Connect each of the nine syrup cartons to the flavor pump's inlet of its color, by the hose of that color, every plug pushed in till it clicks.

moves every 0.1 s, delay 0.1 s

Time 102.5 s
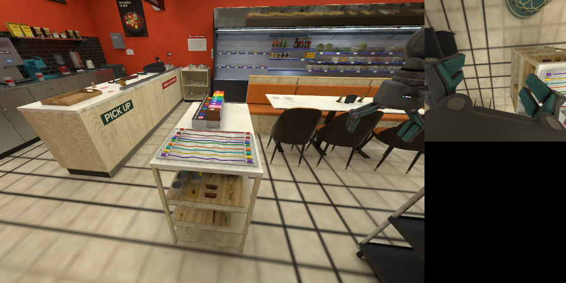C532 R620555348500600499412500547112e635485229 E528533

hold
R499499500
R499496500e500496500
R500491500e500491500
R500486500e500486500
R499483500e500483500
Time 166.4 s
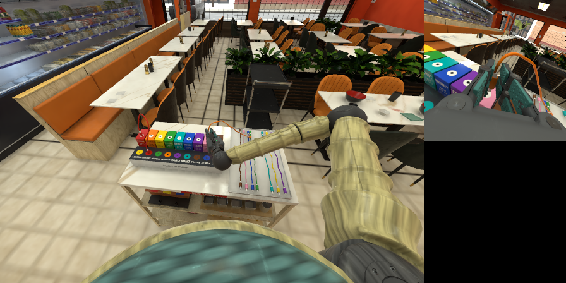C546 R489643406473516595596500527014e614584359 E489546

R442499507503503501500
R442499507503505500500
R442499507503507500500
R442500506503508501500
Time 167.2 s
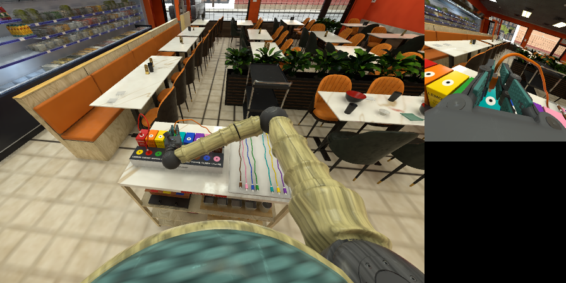C546 R440643412490507599599500510014e556597374 E489546

R444504507503509500500
R446505507502508500500
R451508505502507500500
R458508505502505500500
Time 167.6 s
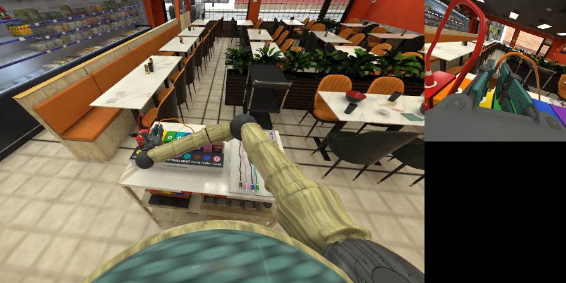C546 R415645416504503600600500496014e526604371 E489546

R468507504501503500500
R478506503500502500500
R487504502
R493502501
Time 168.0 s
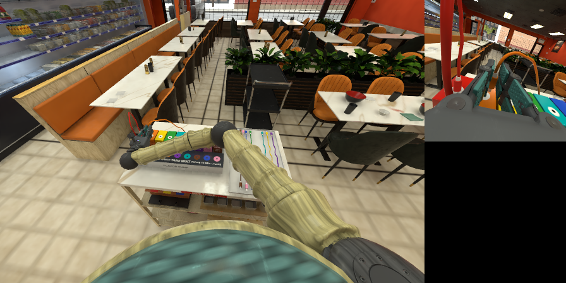C546 R401648417510501599600500490014e509608365 E489546

R497501501
hold
hold
hold
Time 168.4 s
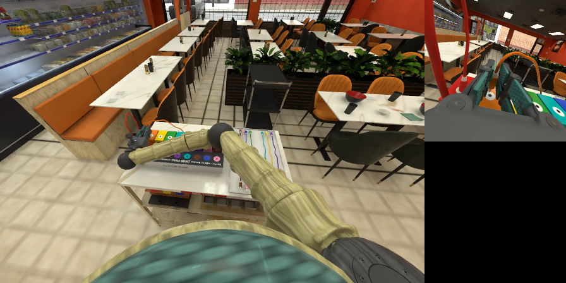C546 R398649417510501600600500490014e506609364 E489546

hold
R502503498502500499500
R503506496
R502507498
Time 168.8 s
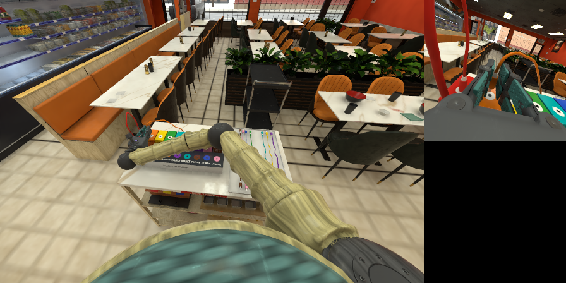C546 R399649417510501600600500490014e506609364 E489546

R501506501
R502507505
R502508508501500500500
R501509504
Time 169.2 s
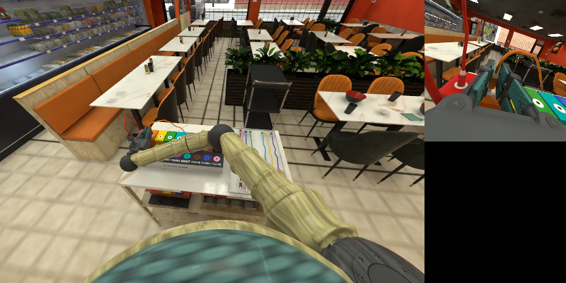C546 R400652418510500600600500490014e507610364 E489546

R500510500
R500509501
hold
hold
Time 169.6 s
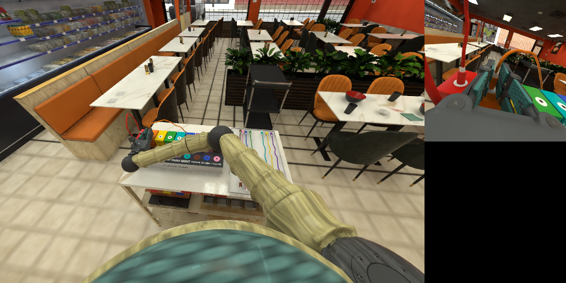C546 R399654418510499600600500490014e506612363 E489546

hold
R501509501
R501513501
R500516501
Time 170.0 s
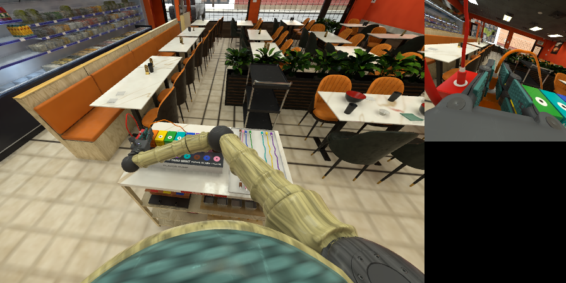C546 R399654418509498600600501491014e506612364 E489546

R500518501
R500518501
hold
R501509501
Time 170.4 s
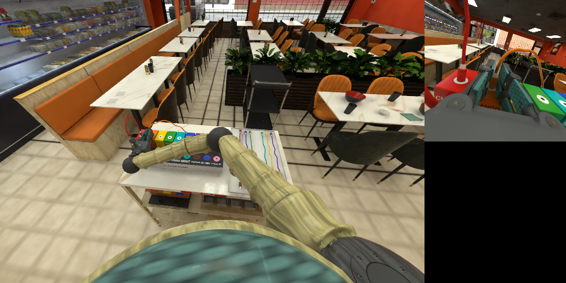C545 R399656419510497599600501490014e505613363 E489546

R501504501
R501503501
hold
hold
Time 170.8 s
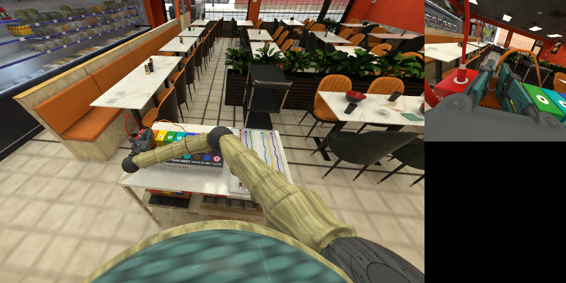C546 R400655418510499600600500490014e506612363 E489546

hold
R500500500500500500500
hold
hold
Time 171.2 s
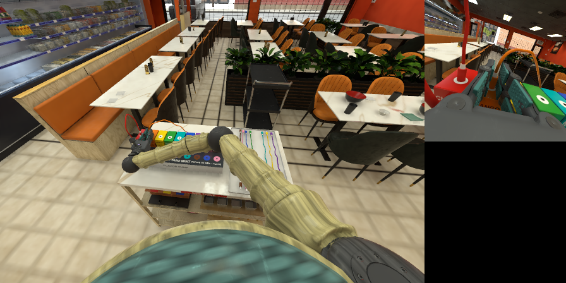C546 R400655418510499600600501490014e506612363 E489546

hold
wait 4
R500500500500500500513
hold
hold
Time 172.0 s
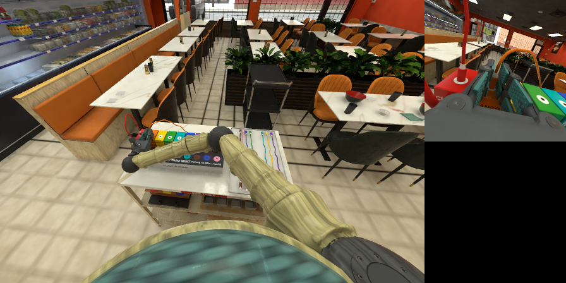C546 R400655418510499600600501490015e506612363 E489546

hold
R499500499
R499501495
R500501490500500499500
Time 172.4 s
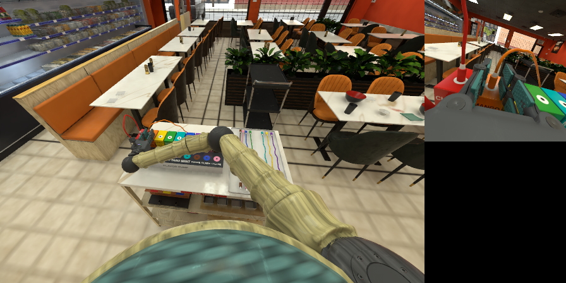C546 R400655418509499600600501491027e506612363 E489546

R501498485498499499500
R503493481495498499500
R508488480490496500500
R514485482484494500500
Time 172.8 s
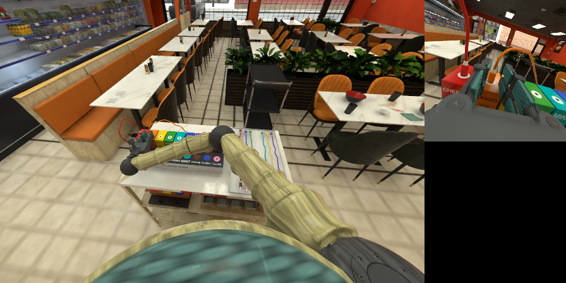C546 R400654412508503600600499492027e508612364 E489546

R521482489478491499500
R527481495474488498500
R532482501472485497500
R535487506473484495500
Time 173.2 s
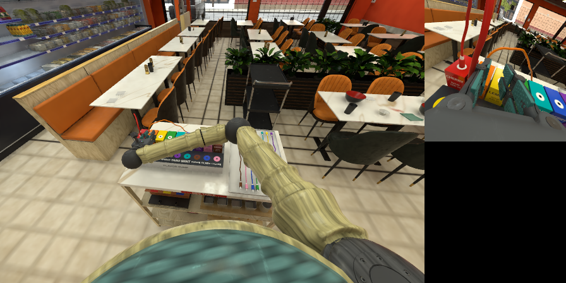C546 R409648406495533594600497506027e528605371 E489546

R539492513474482492500
R543495519475480491500
R545498522476479490500
R547500523477479489500e556478497
